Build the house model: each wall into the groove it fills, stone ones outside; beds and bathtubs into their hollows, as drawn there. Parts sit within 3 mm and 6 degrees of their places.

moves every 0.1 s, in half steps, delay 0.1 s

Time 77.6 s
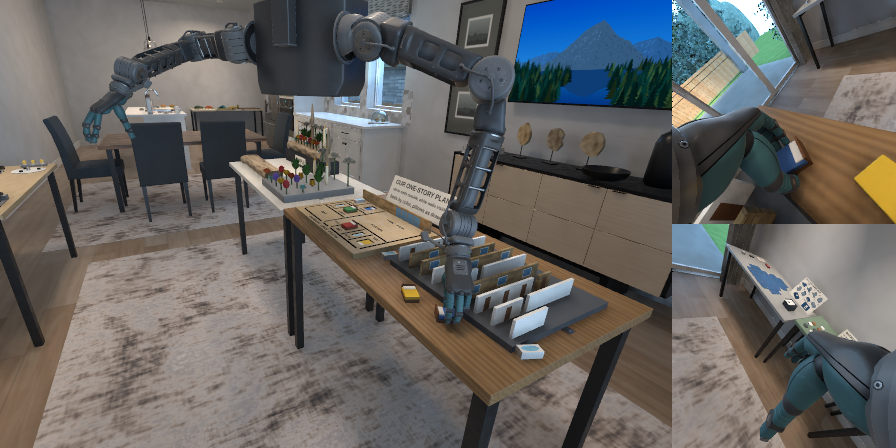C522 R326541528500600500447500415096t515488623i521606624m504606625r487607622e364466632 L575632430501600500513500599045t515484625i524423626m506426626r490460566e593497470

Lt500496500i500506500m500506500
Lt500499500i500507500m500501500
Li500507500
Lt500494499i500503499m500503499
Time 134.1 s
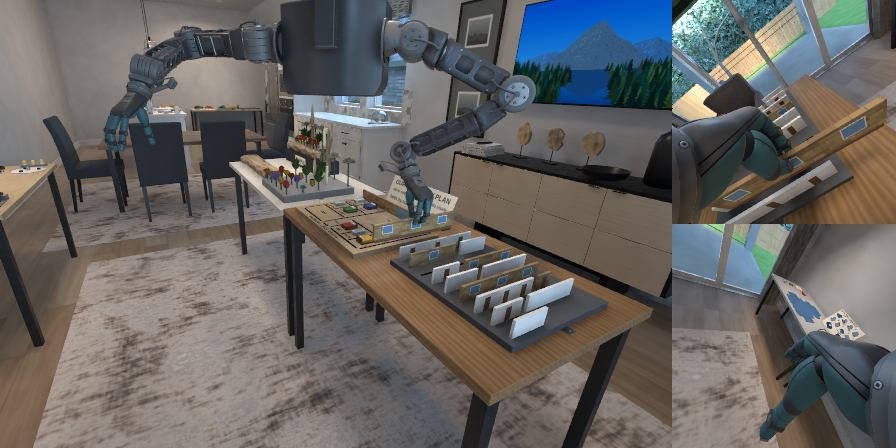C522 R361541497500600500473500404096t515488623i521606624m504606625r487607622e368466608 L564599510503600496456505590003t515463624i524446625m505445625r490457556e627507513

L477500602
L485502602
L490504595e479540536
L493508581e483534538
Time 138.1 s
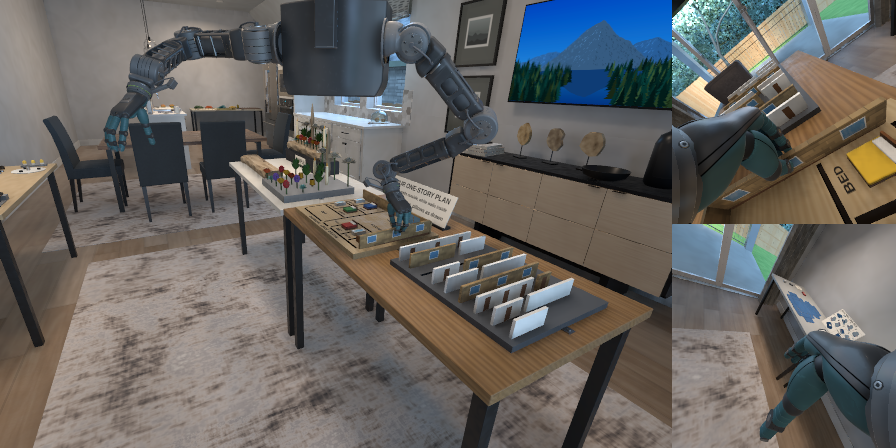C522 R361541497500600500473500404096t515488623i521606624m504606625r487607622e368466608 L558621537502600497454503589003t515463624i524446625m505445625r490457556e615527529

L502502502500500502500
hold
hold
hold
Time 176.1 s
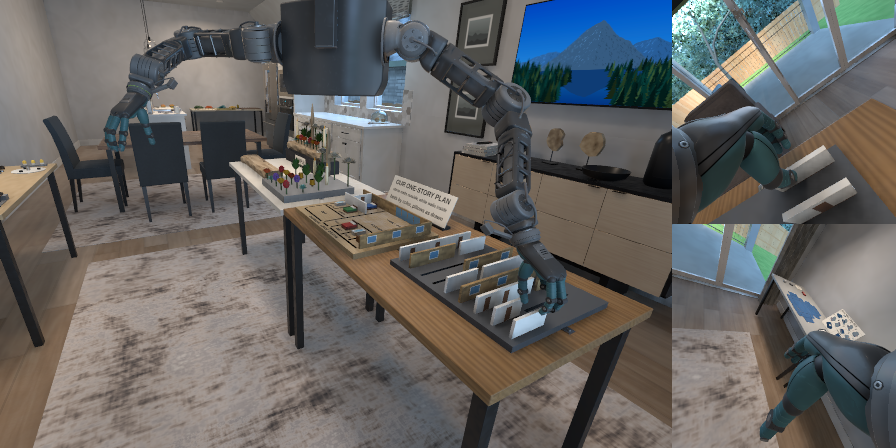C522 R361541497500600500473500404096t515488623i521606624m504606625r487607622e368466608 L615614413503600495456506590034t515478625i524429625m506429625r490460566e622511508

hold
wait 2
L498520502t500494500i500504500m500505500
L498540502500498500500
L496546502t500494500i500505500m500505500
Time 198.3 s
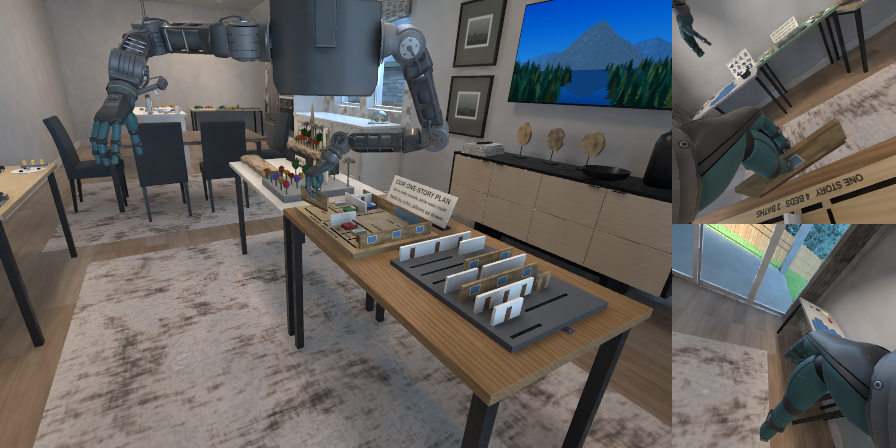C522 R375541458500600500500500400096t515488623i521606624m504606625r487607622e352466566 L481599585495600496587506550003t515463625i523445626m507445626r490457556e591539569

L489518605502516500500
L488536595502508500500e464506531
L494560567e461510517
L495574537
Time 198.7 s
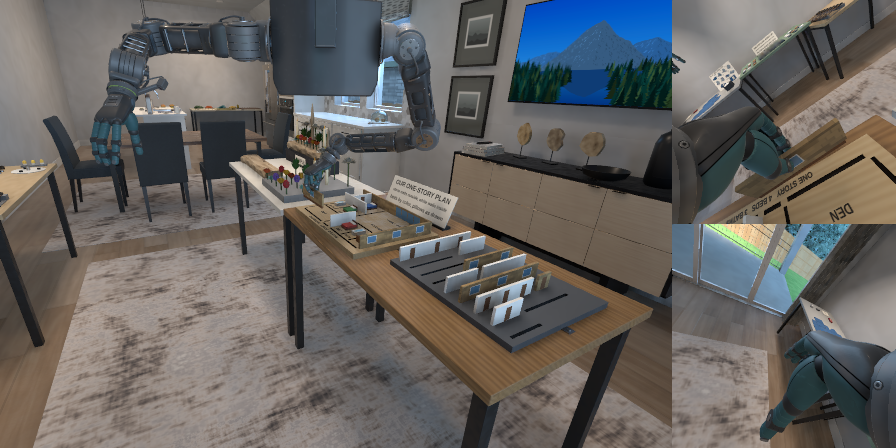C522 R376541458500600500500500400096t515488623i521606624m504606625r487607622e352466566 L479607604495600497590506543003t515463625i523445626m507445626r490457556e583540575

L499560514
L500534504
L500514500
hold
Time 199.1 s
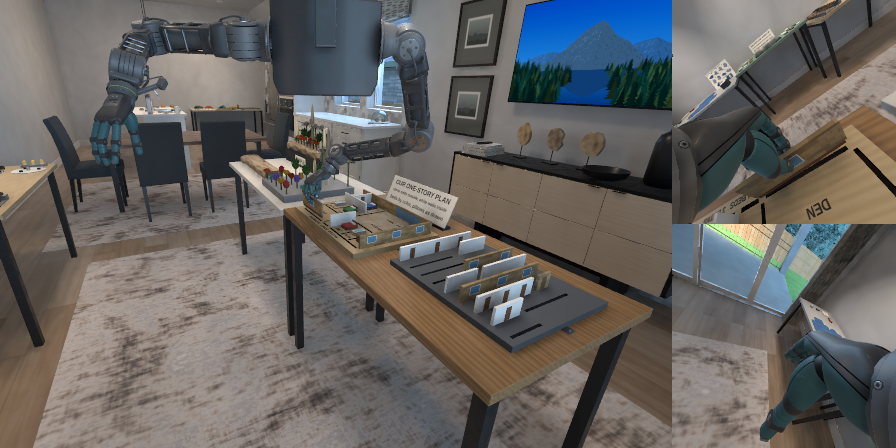C522 R376541458500600500500500400096t515488623i521606624m504606625r487607622e352466566 L479616606495600497590506543003t515463625i523445626m507445626r490457556e580541575

hold
hold
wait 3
L502502498502506502500
L504506498504508504500t500482493r500499500
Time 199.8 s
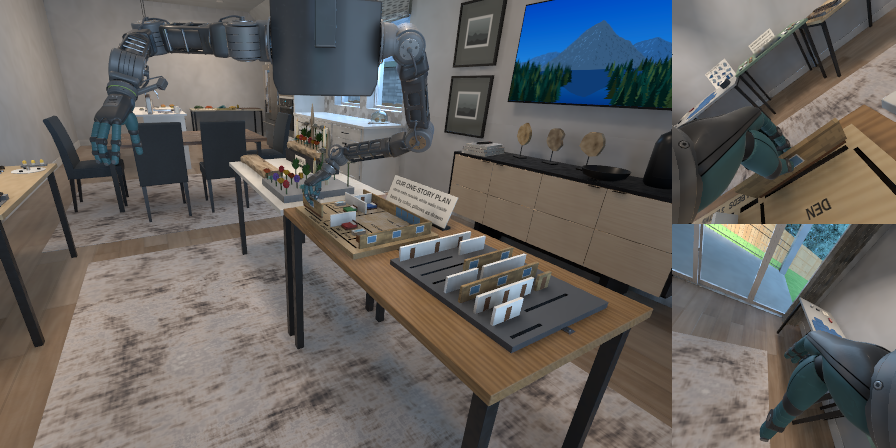C522 R376541458500600500500500400096t515488623i521606624m504606625r487607622e352466566 L479616606495600497590506543003t515463625i523445626m507445626r490457556e580541575

hold
L500502500502502502500
L498502502
L500508500i499508497
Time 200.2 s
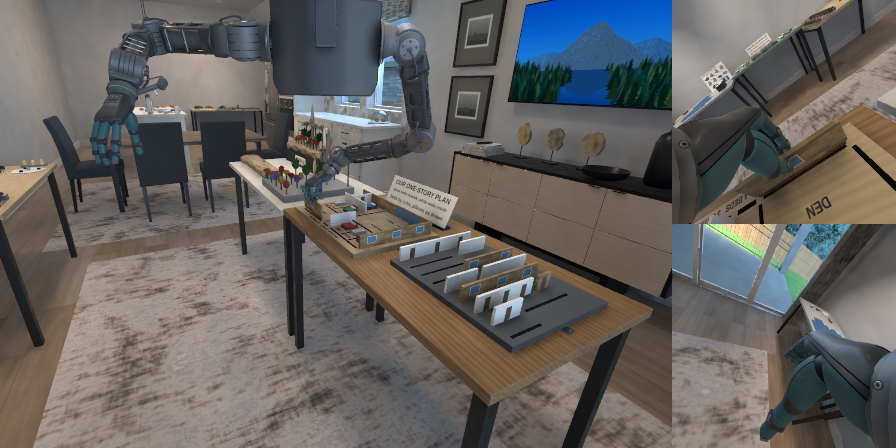C522 R375541458500600500500500400096t515488623i521606624m504606625r487607622e352466566 L479617606493600499592506540003t515463625i523445626m507445626r490457556e581541573

L500510500
L500510500
L500510498
L502508496
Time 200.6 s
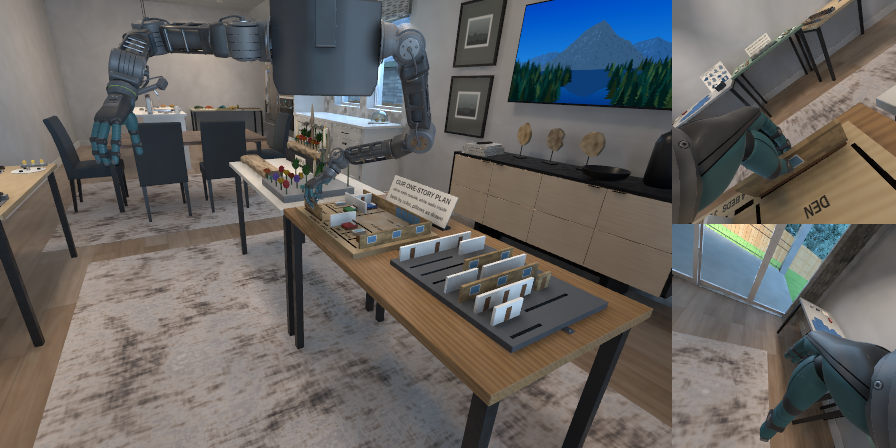C522 R376541458500600500500500400096t515488623i521606624m504606625r487607622e352466566 L479619606493600499592506540003t515463625i524445626m507446626r490456556e580542573

L502508496
L502508498498500498500
L498510502496500498500
L498510504496500496500
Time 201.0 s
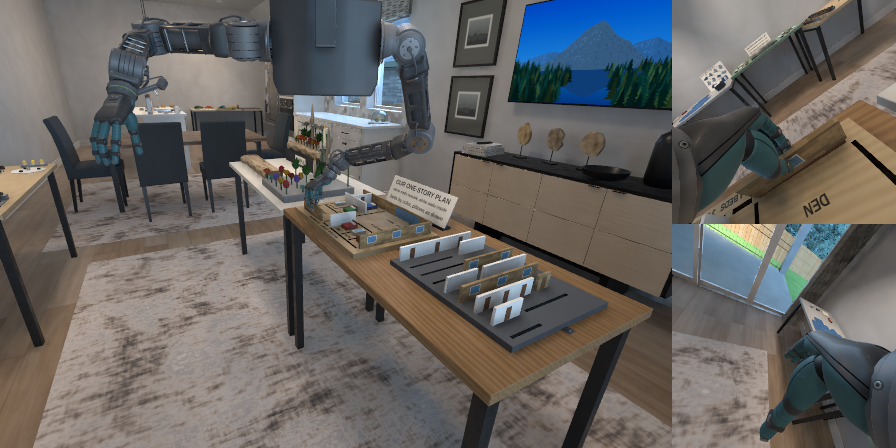C522 R376541458500600500500500400096t515488623i521606624m504606625r487607622e352466566 L479621605494600499592506540003t515463625i524445626m507446626r490456556e580542573

L500506504496500498500
hold
hold
hold
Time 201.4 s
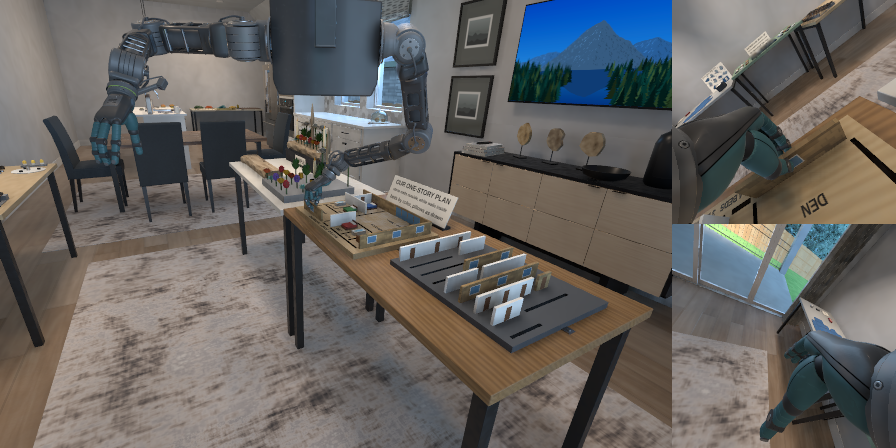C522 R375541458500600500500500400096t515488623i521606624m504606625r487607622e352466566 L479622606494600496592507540003t515463625i524445626m507446626r490456556e578542574

hold
L500500500t500491497i499504498m499505497
Lt501500500i500501500m500501500
Lt500502500i500498500m500498500
Lt500504500i500496500m500496500
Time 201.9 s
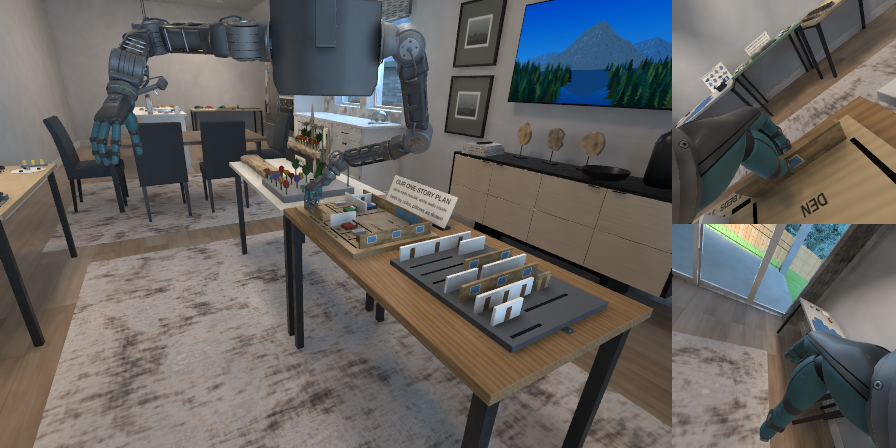C522 R375541458500600500500500400096t515488623i521606624m504606625r487607622e352466566 L479622606495600496592507540004t515464625i524445626m507445626r490456556e578542574

Lt500509499i501488500m500487499r500501502
Lt500515499i500484500m500483499r500501505
Lt500510500i500488500m499487500r500501505
Lm499494500r500501505
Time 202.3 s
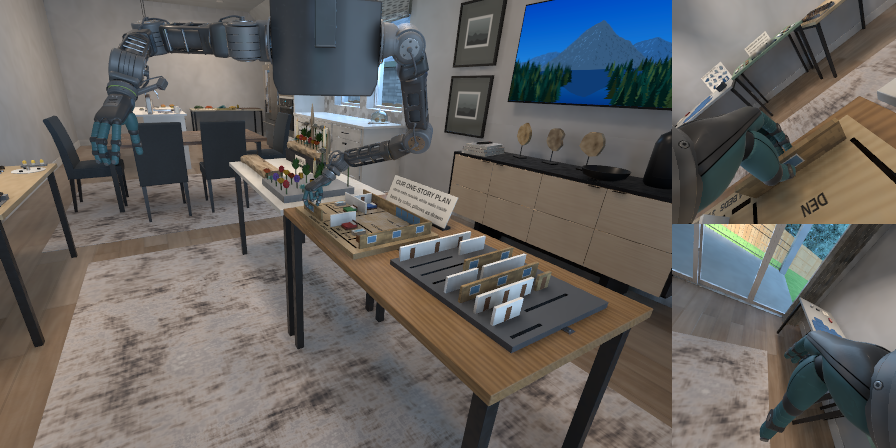C522 R376541458500600500500500400096t515488623i521606624m504606625r487607622e352466566 L479622606495600496592507540030t515476624i524431626m507431625r490458559e578542574

Lr500501505
Lr500502504
Lr500501503
hold
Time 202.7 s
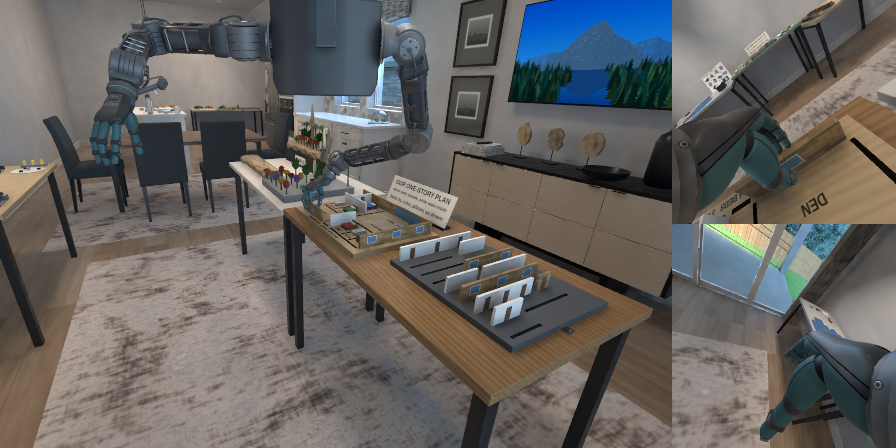C522 R376541458500600500500500400096t515488623i521606624m504606625r487607622e352466566 L479622606495600496592507540035t515478625i524428626m506428626r490459564e578542574

hold
hold
L500488500
L500468500
L511448489
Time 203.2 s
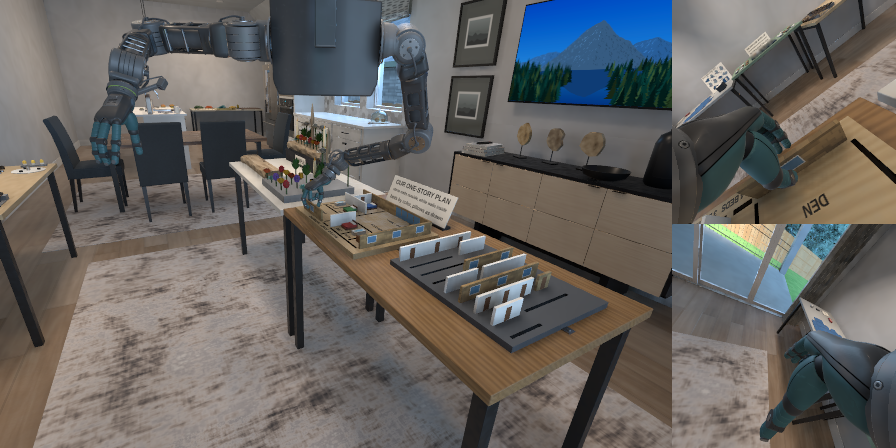C522 R375541458500600500500500400096t515488623i521606624m504606625r487607622e352466566 L479620606494600496592507539035t515478625i524428626m506428626r490459566e579542574

L528434472e551486484
L550442450500496500500e568482470
L569468432500490500500m500501500e575476464
L580490421498484500500e577468461
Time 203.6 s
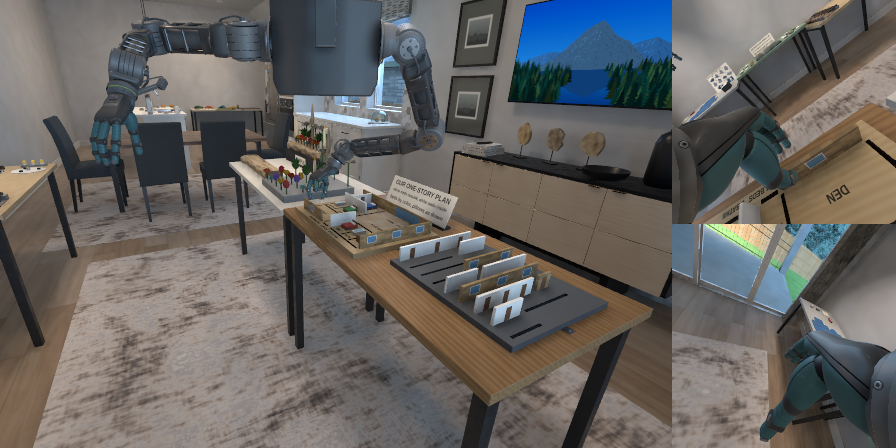C522 R375541458500600500500500400096t515488623i521606624m504606625r487607622e352466566 L486608599495600497591506541035t515478625i524428626m506428626r490459566e589539571

L581498419498478500500e571464466
L581500419500472500500e566460470
L582502421500468500500e560458475
L581502419498466498500e554456477
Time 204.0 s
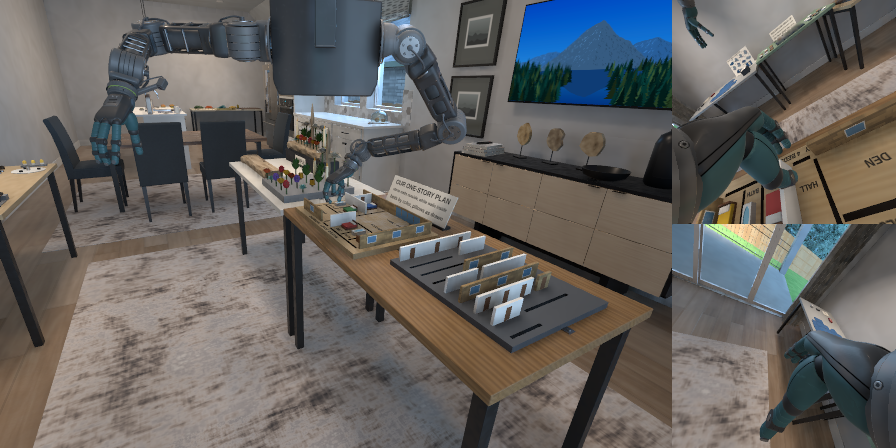C522 R376541458500600500500500400096t515488623i521606624m504606625r487607622e352466566 L506607580495600496580506559035t515478625i524428626m506429626r490459566e608529562

L582500421498466498500e550456478
L579500419498466500500
L579500417500466500500
L577500415500466500500
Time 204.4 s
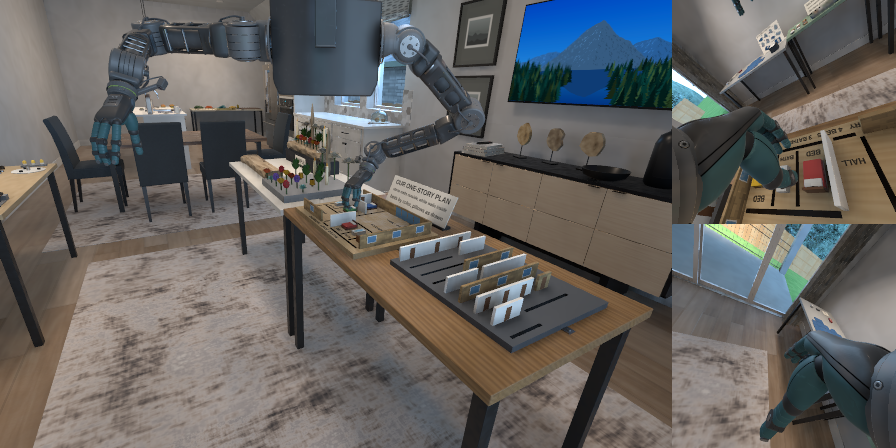C522 R376541458500600500500500400096t515488623i521606624m504606625r487607622e352466566 L523607562497600495563506577035t515478625i524428626m506429626r490459566e618519558

L575500415500466500500
L573500414498466500500
L571500412498466500500
L569500412500466500500
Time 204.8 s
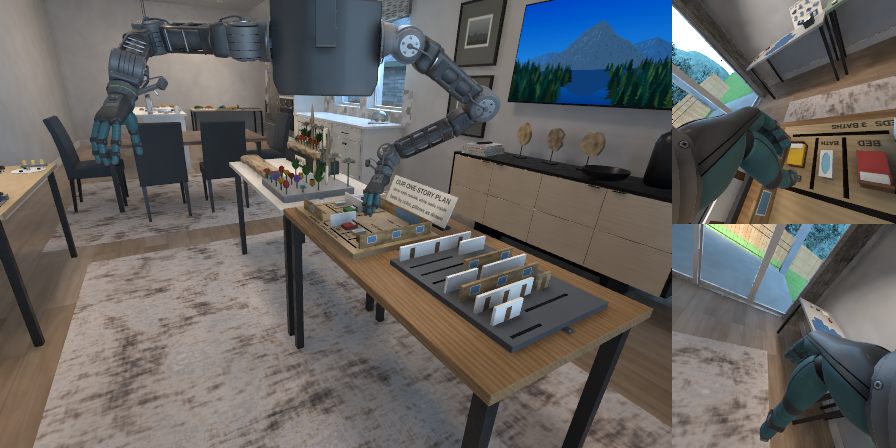C522 R376541458500600500500500400096t515488623i521606624m504606625r487607622e352466566 L539607544498600494542506591035t515478625i524428626m506429626r490459566e625510553

L569500410500466500500
L566500408500468500500
L564500408500468500500
L562500406500466498500e512476473
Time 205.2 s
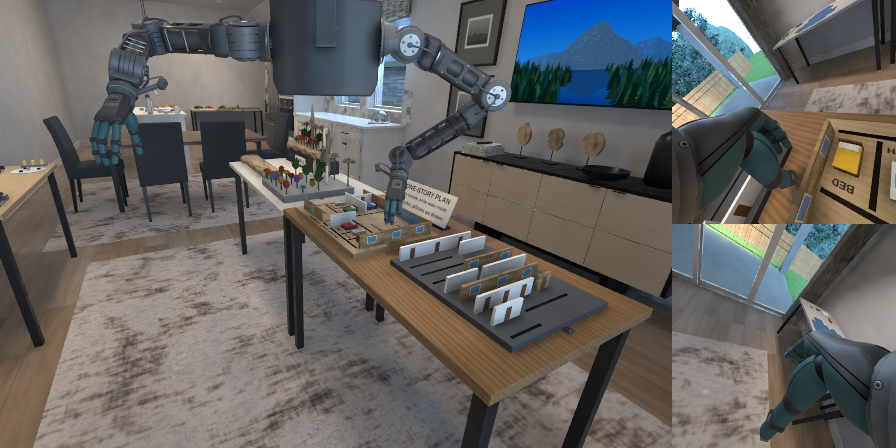C522 R376541458500600500500500400096t515488623i521606624m504606625r487607622e352466566 L554608525499600494518506598035t515478625i524428626m506429626r490459566e629502549

L560500405500466498500
L558500403500466500500
L558500403500466500500
L558500401500466500500
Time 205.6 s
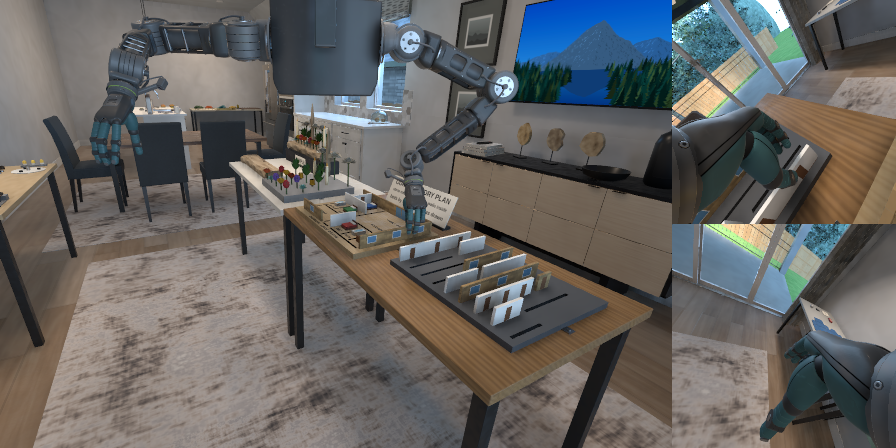C522 R376541458500600500500500400096t515488623i521606624m504606625r487607622e352466566 L565608507501600495496505600035t515478625i524428626m506429626r490459566e630499545

L556500401500466500500
L554500401500468498500
L554500401500468498500
L554500401500472500500
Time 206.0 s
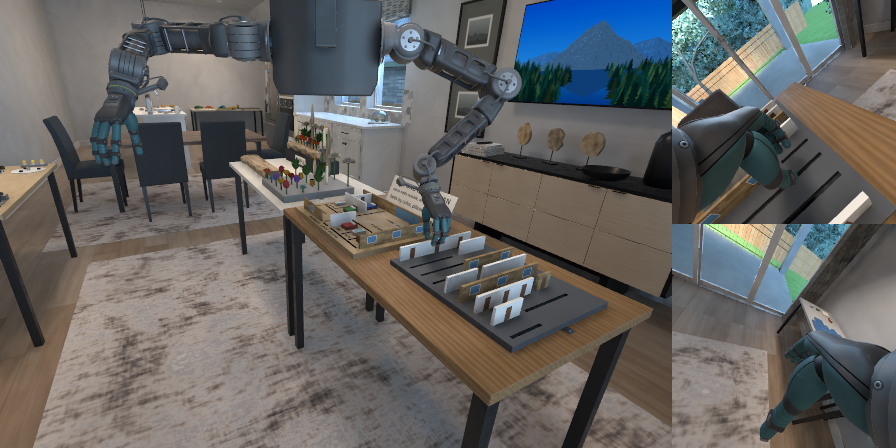C522 R375541458500600500500500400096t515488623i521606624m504606625r487607622e352466566 L579608483503600495469505595035t515478625i524428626m506429626r490459566e630500540

L556500401500476500500
L552508407500484500500e491512471
L545522418500490500500
L533530441
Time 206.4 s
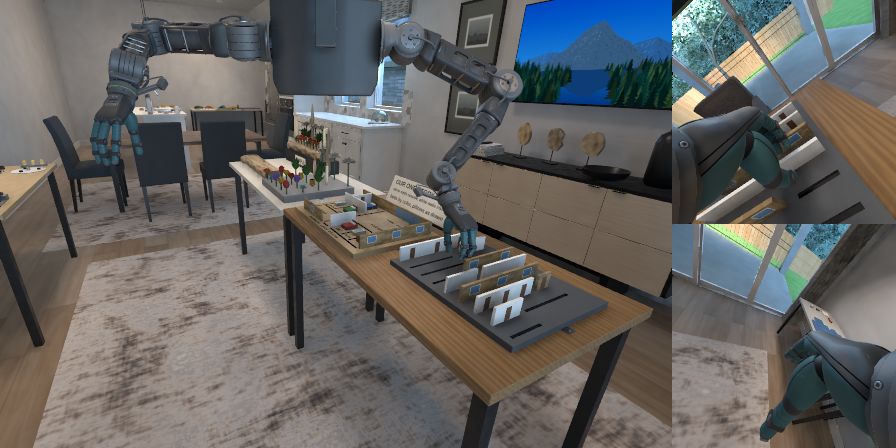C522 R376541458500600500500500400096t515488623i521606624m504606625r487607622e352466566 L589609465503600496457505590035t515478625i524428626m506429626r490459566e629501536

L514530475
L502520496
hold
L500502500
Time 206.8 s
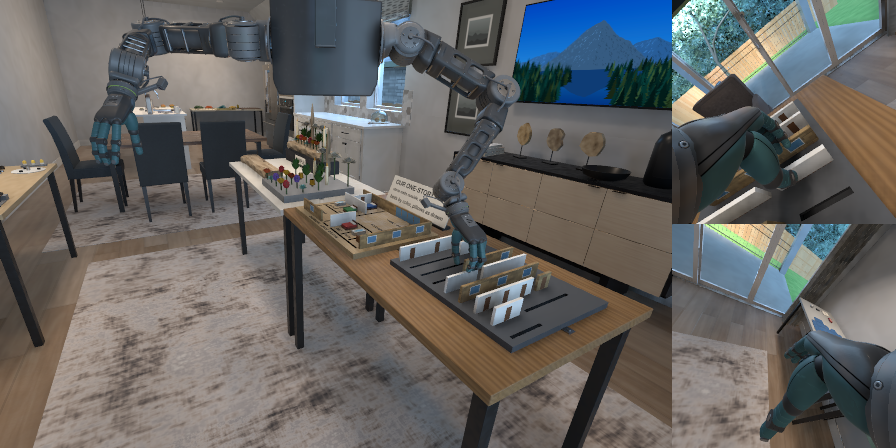C522 R375541458500600500500500400096t515488623i521606624m504606625r487607622e352466566 L592614460503600496456505590035t515478625i524428626m506429626r490459566e627506533

hold
hold
hold
L500520500498500498500t500493500i500506500m500506500
L502540500
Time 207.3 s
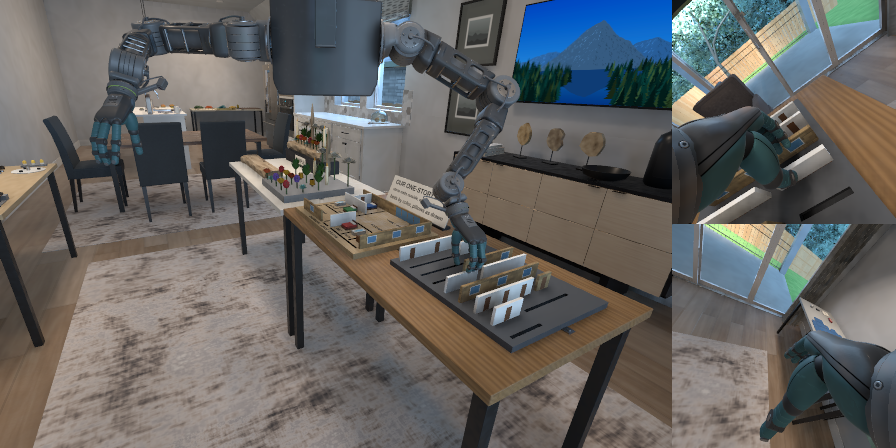C522 R376541458500600500500500400096t515488623i521606624m504606625r487607622e352466566 L592615460504600495456506590033t515477625i524429626m506430626r490459566e626507533

L500544500i499506500m500506500
L500534500t500494500i499507500m500506500
L500518500t500495500i500506500m500506500
Lt500495500i500506500m500506500
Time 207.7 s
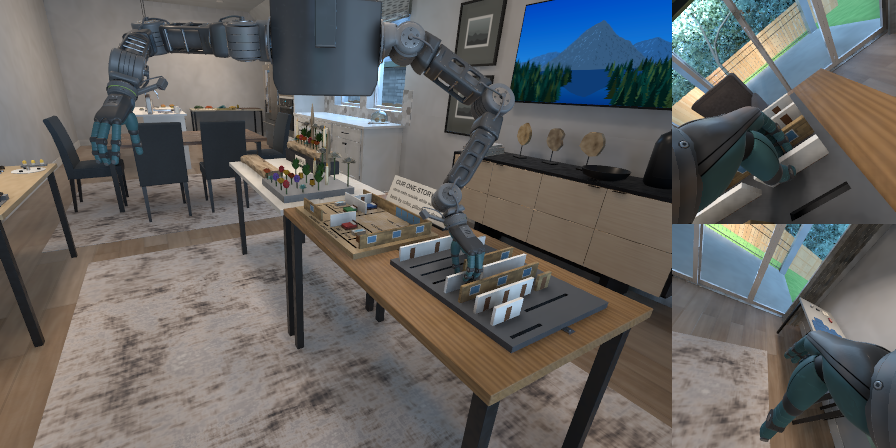C522 R375541458500600500500500400096t515488623i521606624m504606625r487607622e352466566 L592623460504600495456506590016t515469625i524438626m506438626r490459566e623512533

Lt500494500i500507500m500506500
Lt500494500i500506500m500506500
Lt500494499i500507499m500506499
Lt500498499i500504499m500502499
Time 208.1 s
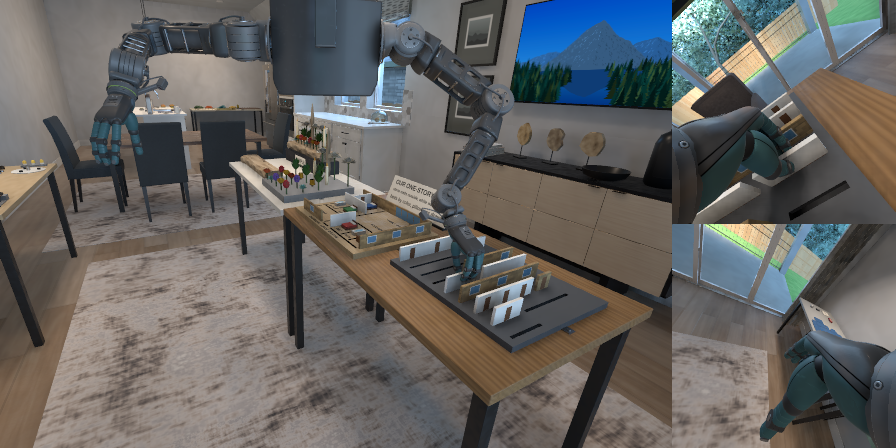C522 R376541458500600500500500400096t515488623i521606624m504606625r487607622e352466566 L592623460504600495456506590006t515464625i524444626m506444626r490459566e623512533

Lt500492497i499504498m500503498
Lt501486495i498505498m500505497r500500497
Lt502483494i498507497m499506497
Lr500500497
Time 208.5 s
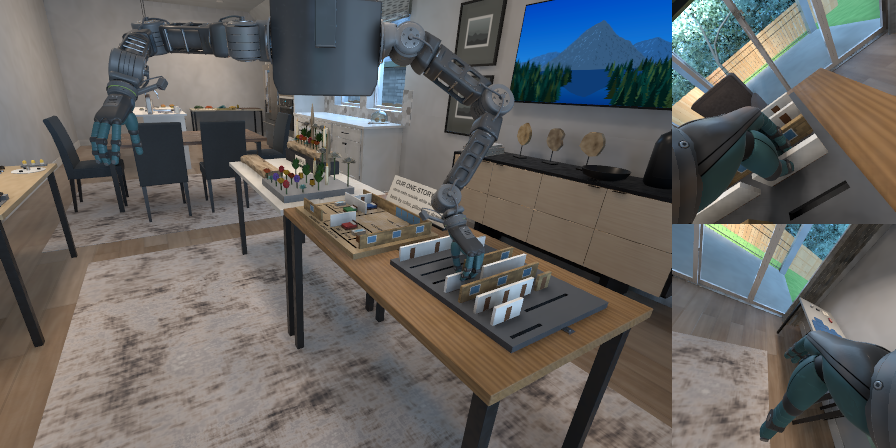C522 R376541458500600500500500400096t515488623i521606624m504606625r487607622e352466566 L592623460504600495456506590004t515463624i524445626m507445625r490459564e623512533

Lm499507497r500500497
hold
Lr500500497
hold
L500498500r500499497
L500482500
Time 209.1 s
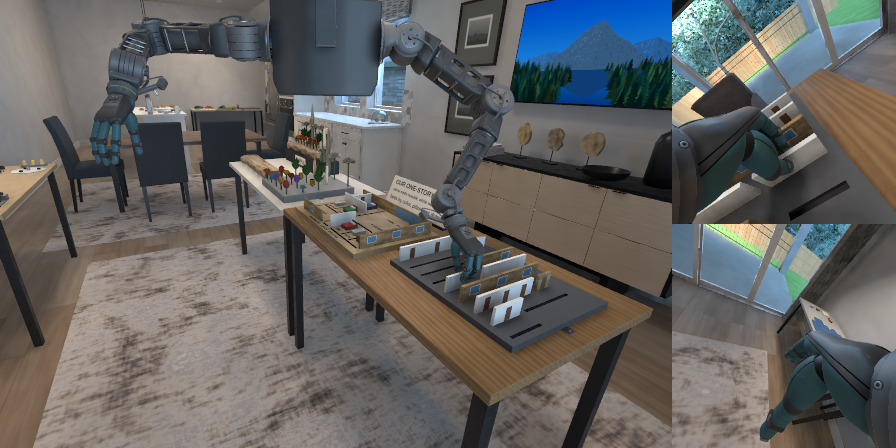C522 R376541458500600500500500400096t515488623i521606624m504606625r487607622e352466566 L592623460504600495456506590003t515463624i524445626m506445625r490459560e623512533

L500460500
L500430504r500499498
L501410516
L502412542
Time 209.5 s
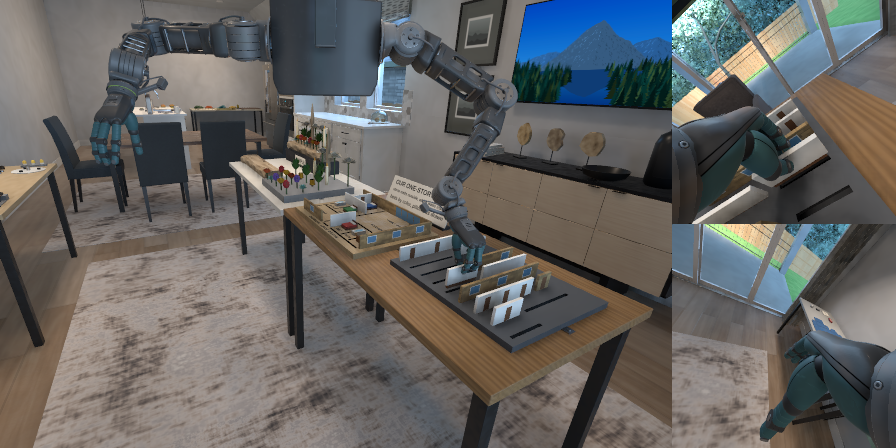C522 R375541458500600500500500400096t515488623i521606624m504606625r487607622e352466566 L592612460504600495456507590003t515463624i524445626m506445625r490458557e628503535

L500428570
L500460596
L501486610
L500500614
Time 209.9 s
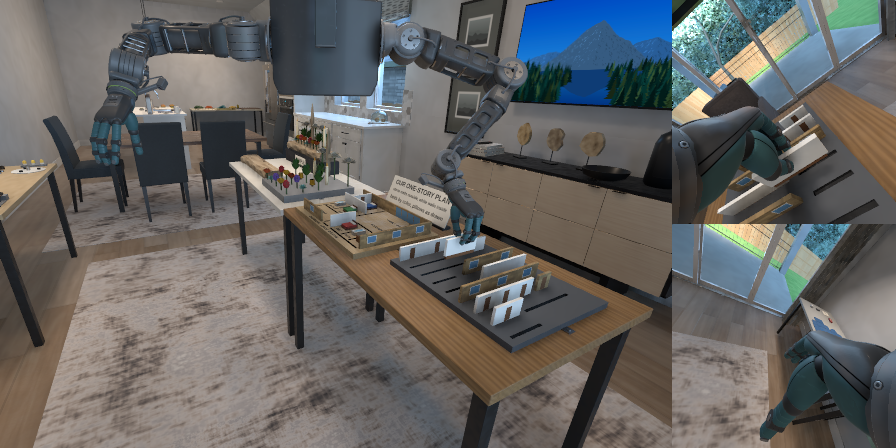C522 R376541458500600500500500400096t515488623i521606624m504606625r487607622e352466566 L592599477504600495456506590003t515463624i524445626m506445625r490458556e634489541

L500502614
L497500613
L492500613
L477502610
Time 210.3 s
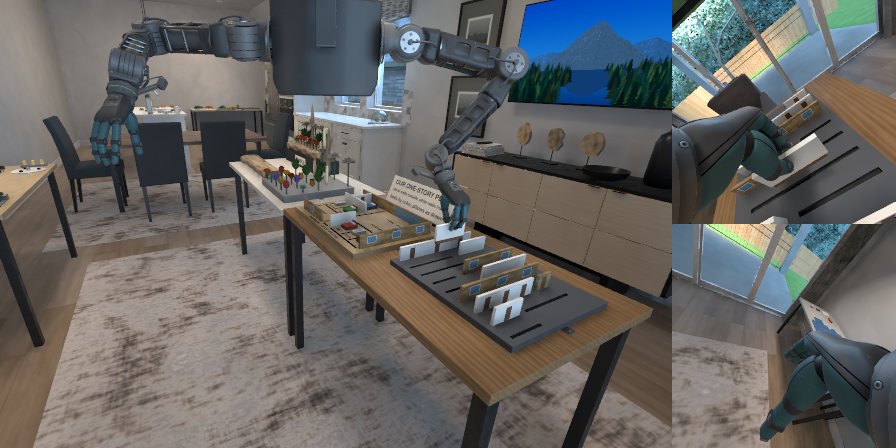C522 R376541458500600500500500400096t515488623i521606624m504606625r487607622e352466566 L592599501504600495456507590003t515463624i524445626m506445625r490458556e635483545

L463502608
L446502599
L431500590e487554515
L418500575
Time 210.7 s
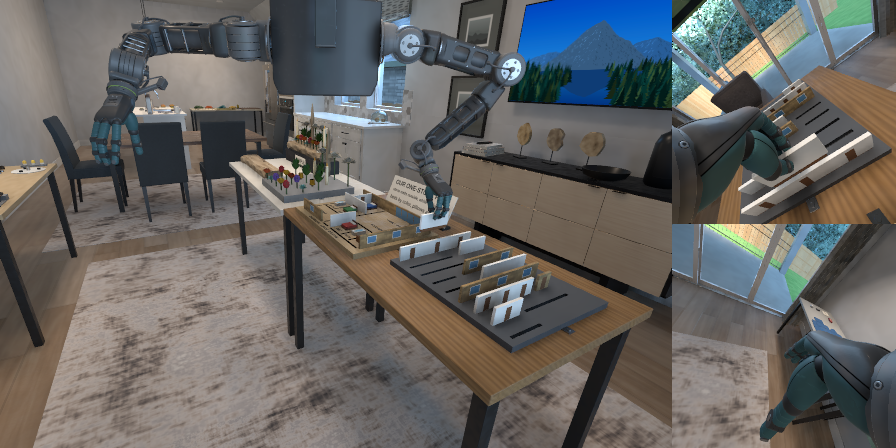C522 R376541458500600500500500400096t515488623i521606624m504606625r487607622e352466566 L584599521504600495456506590003t515463624i524445626m506445625r490458556e634487548

L409500562
L400502553
L395502541
L392502533
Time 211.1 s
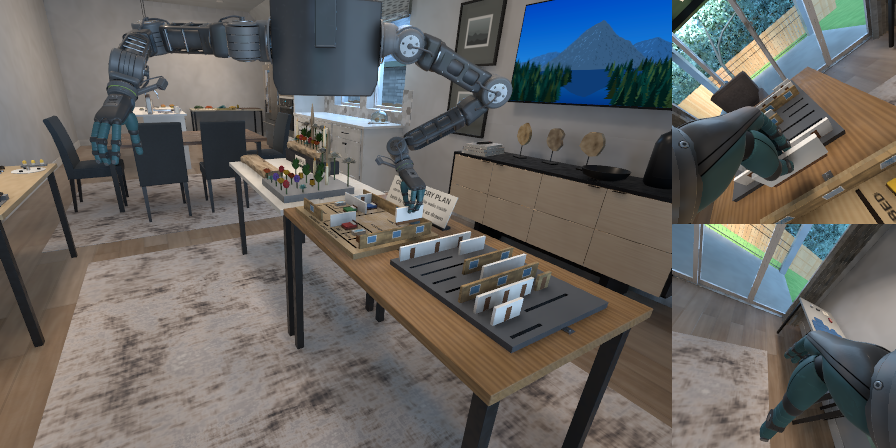C522 R376541458500600500500500400096t515488623i521606624m504606625r487607622e352466566 L565599535504600495457506590003t515463624i524445626m506445625r490458556e628504553

L390502531502500502500e436590527
L390504531e426588526
L394510529e420580527
L412532526e424566523
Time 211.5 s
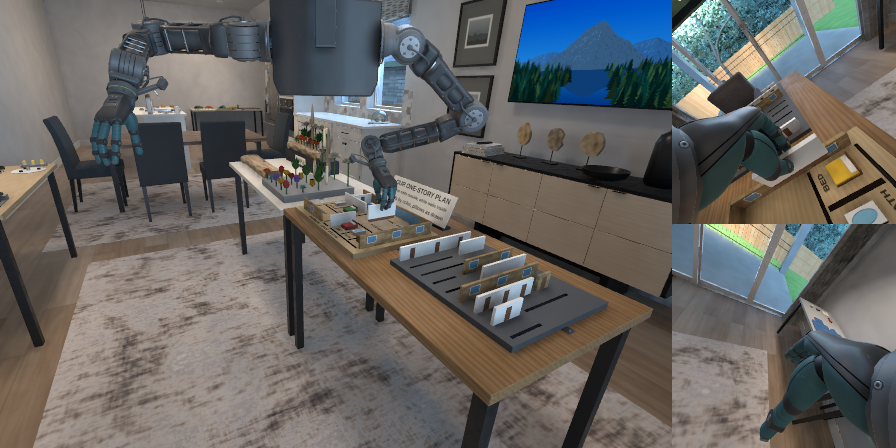C522 R376541458500600500500500400096t515488623i521606624m504606625r487607622e352466566 L539600542503600495457506590003t515463624i524445626m506445625r490458556e610527560

L435552520
L467548509
L490532503
L502516500
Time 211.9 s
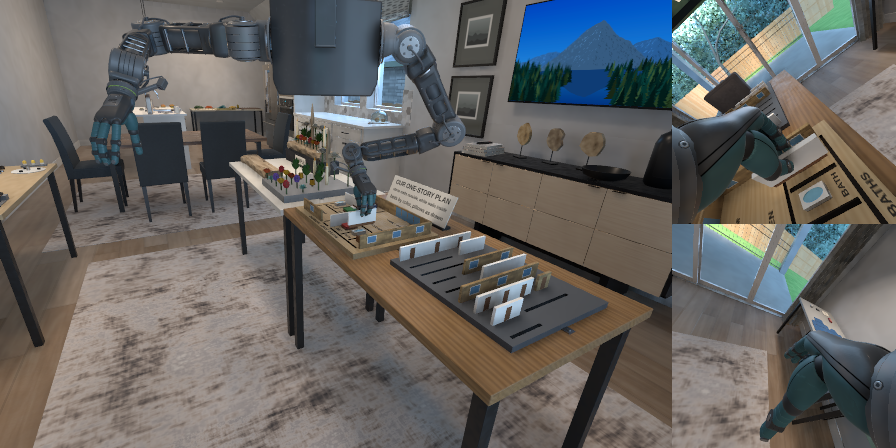C522 R375541458500600500500500400096t515488623i521606624m504606625r487607622e352466566 L527609545503600495457506590003t515463624i524445626m506445625r490458556e601534563

hold
hold
hold
hold
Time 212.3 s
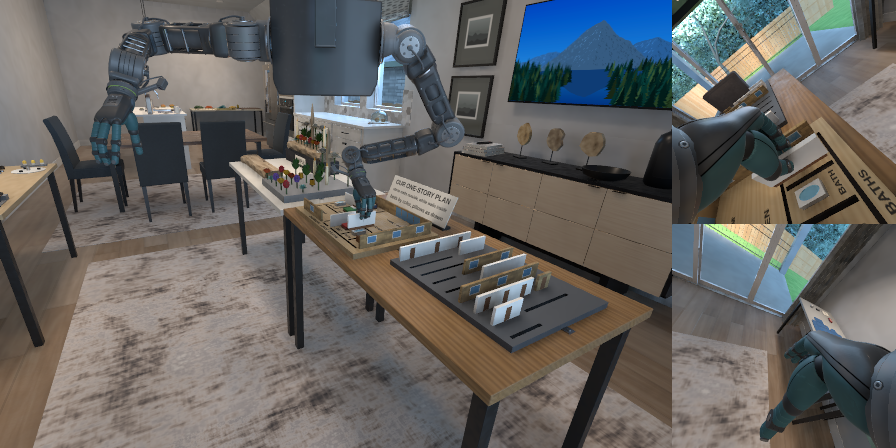C522 R376541458500600500500500400096t515488623i521606624m504606625r487607622e352466566 L527610545503600495457506590003t515463624i524445626m506445625r490458556e601534563

L500502500
L498506500498502500500
L498510500
L500514500
L500522500
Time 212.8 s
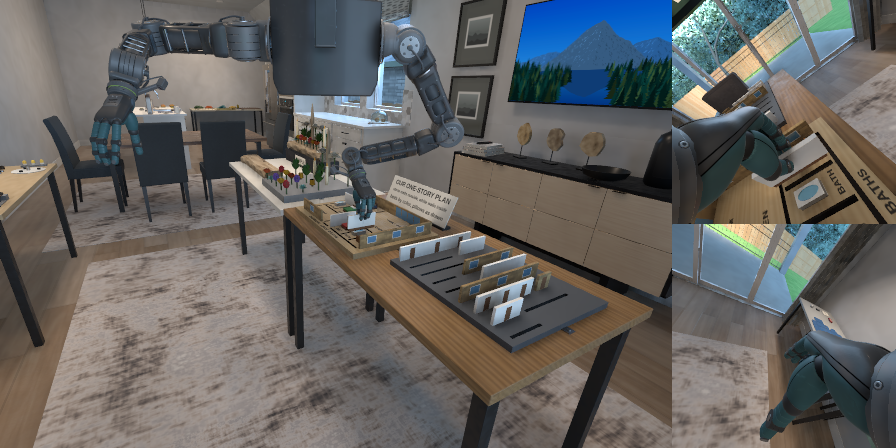C522 R376541458500600500500500400096t515488623i521606624m504606625r487607622e352466566 L527611545503600494458506591003t515463624i524445626m506445625r490458556e600535563

L500530500
L500526500
L502516500
L500506500
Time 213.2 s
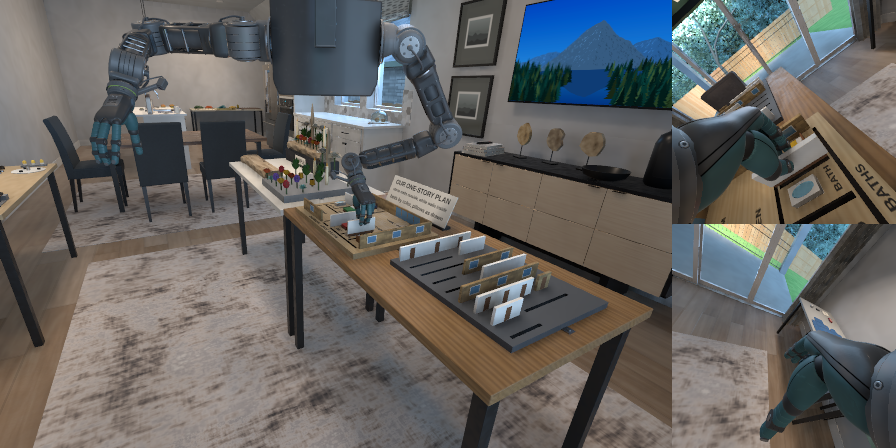C522 R375541458500600500500500400096t515488623i521606624m504606625r487607622e352466566 L527617545503600494458507591003t515463624i524445626m506445625r490458556e599536563

hold
hold
hold
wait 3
L502502500497500506500t501486495m500507496r500499500
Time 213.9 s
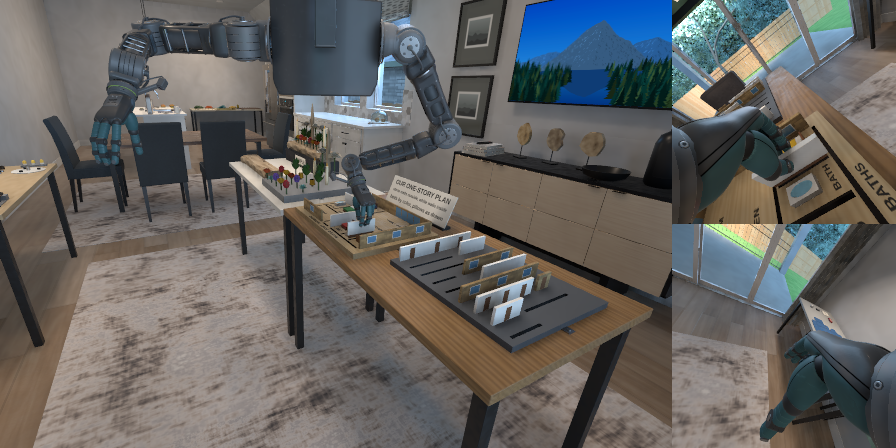C522 R376541458500600500500500400096t515488623i521606624m504606625r487607622e352466566 L527617545503600494458506591003t515463624i524445626m506445625r490458556e599536563

L504506502495500510500
L506510501
L502510502
L502508500
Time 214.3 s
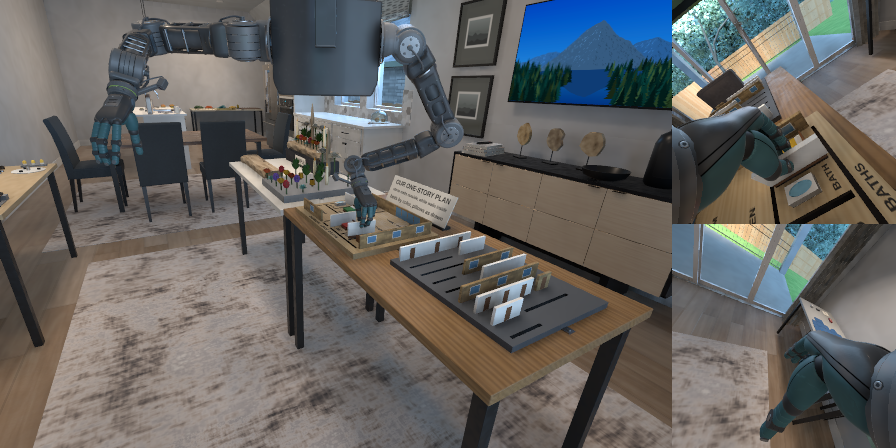C522 R376541458500600500500500400096t515488623i521606624m504606625r487607622e352466566 L527619545498600492458506590003t515463624i524445625m506445625r490457556e600535563

L504506502
L504508502
L498510500502500496500
L496510498503500494500e485512493
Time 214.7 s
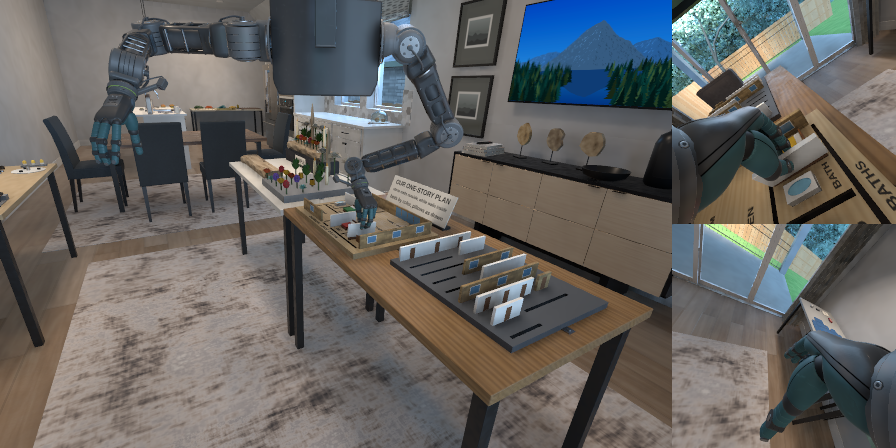C522 R376541458500600500500500400096t515488623i521606624m504606625r487607622e352466566 L528621545499600492458507590003t515463624i524445625m506445625r490457556e599536563

L494510499505500494500
L498506498504500496500
hold
hold
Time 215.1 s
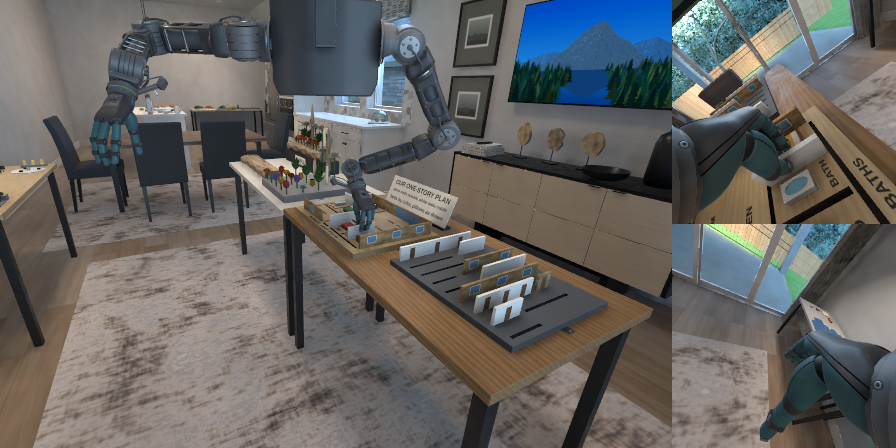C522 R375541458500600500500500400096t515488623i521606624m504606625r487607622e352466566 L527622545502600494458506591003t515463624i524445625m506445625r490457556e597537562

L500502500
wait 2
Lt501493498i499504499m500503499
Lt500499500i500501500m500501500
Lt500502500i500498500m500498500
Lt500504500i500496500m500496500
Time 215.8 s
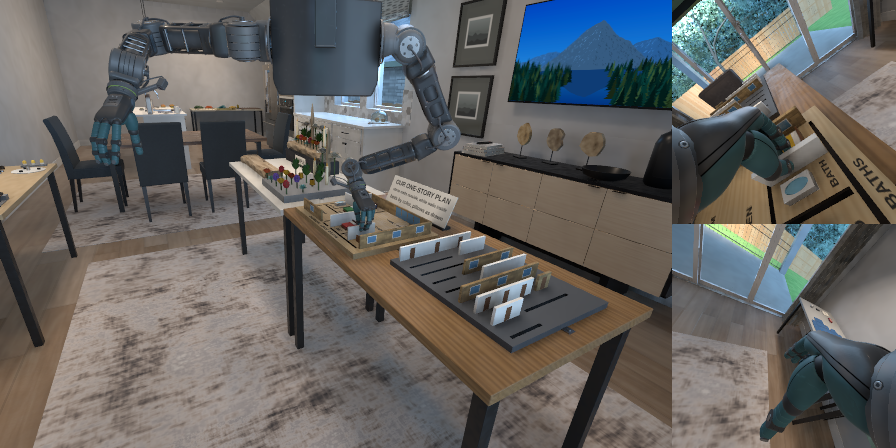C522 R376541458500600500500500400096t515488623i521606624m504606625r487607622e352466566 L527622545502600494458506591005t515464625i524444626m507444625r490457556e597537562

Lt500510500i501485501m500489500r500501502
Lt500515500i500484500m500485500r500502506
Lt500510500i500489499m500488500r500503507
Lm500494500r500502507
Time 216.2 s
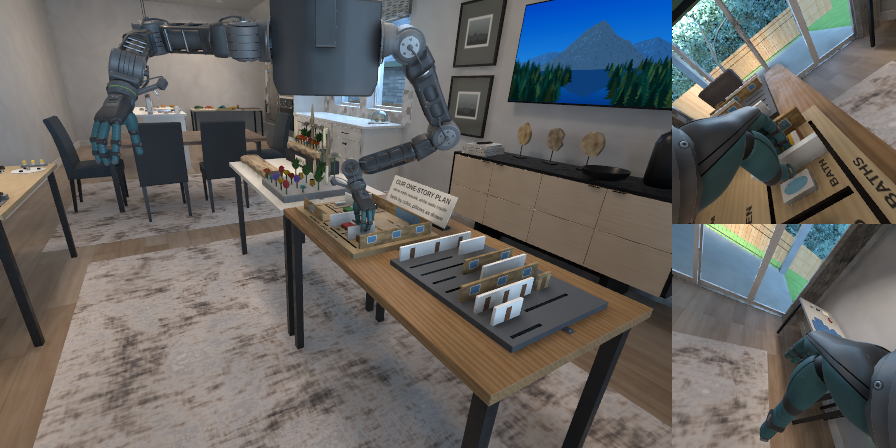C522 R376541458500600500500500400096t515488623i521606624m504606625r487607622e352466566 L527622545502600495458506591030t515476625i524430626m507432625r490458560e597537562

hold
Lr500500503
L500498500
hold
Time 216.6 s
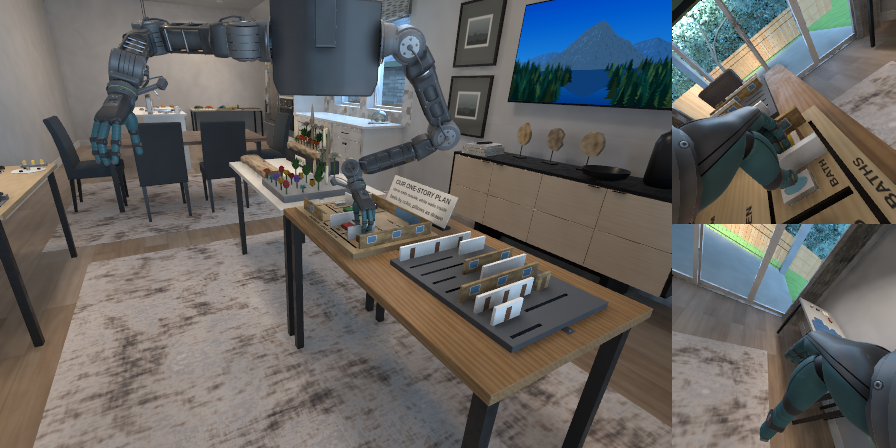C522 R376541458500600500500500400096t515488623i521606624m504606625r487607622e352466566 L527622545502600495458506591035t515478624i524428625m507429625r490460565e597537562

L500488500
L500472500
L507450491
L520432476
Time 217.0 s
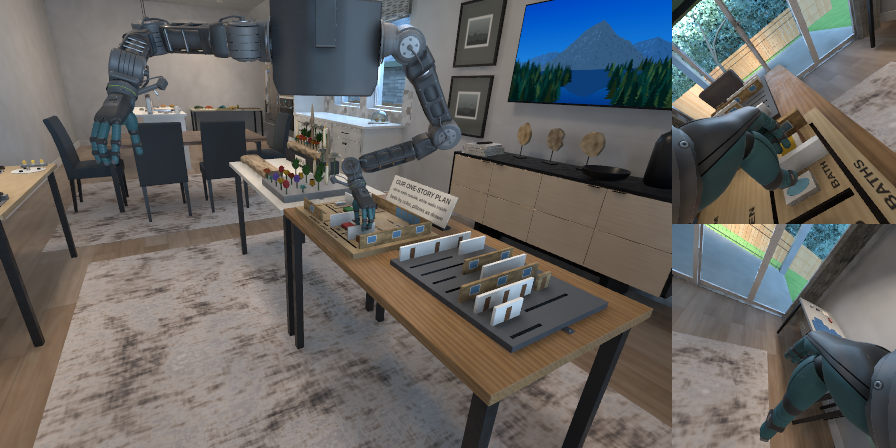C522 R375541458500600500500500400096t515488623i521606624m504606625r487607622e352466566 L527619545502600495458506591035t515478624i524428625m507429625r490460566e598536562

L536438455
L555462433e553462463
L565486418e554458455
L569496412e553456457
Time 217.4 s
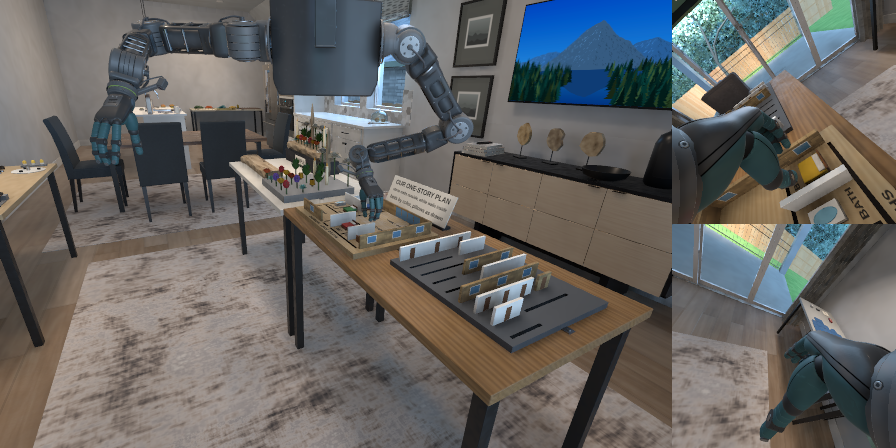C522 R375541458500600500500500400096t515488623i521606624m504606625r487607622e352466566 L536608534502600495458506590035t515478624i524428625m507429625r490460566e611527556

L569500416e549454462
L569500418e545450464
L573498420e541446468
L578500425e540442473
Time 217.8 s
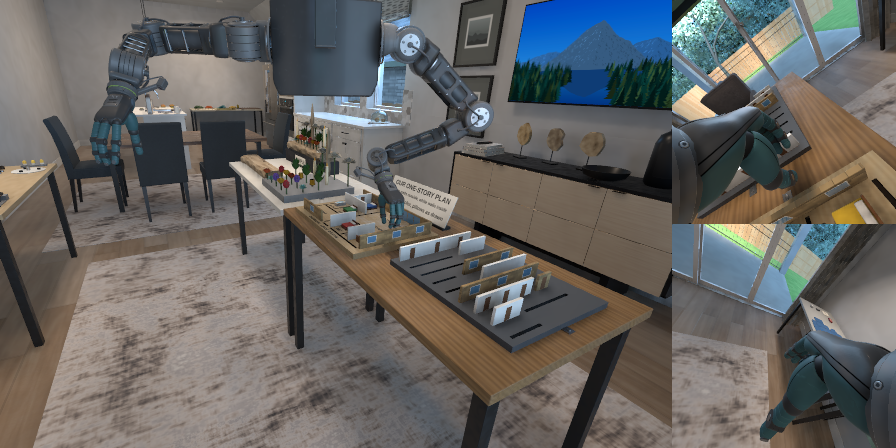C522 R376541458500600500500500400096t515488623i521606624m504606625r487607622e352466566 L549607519502600495458505590035t515478624i524428625m507429625r490460566e619520550

L585500433e538438477
L589500440e535436481
L594500448
L598500454
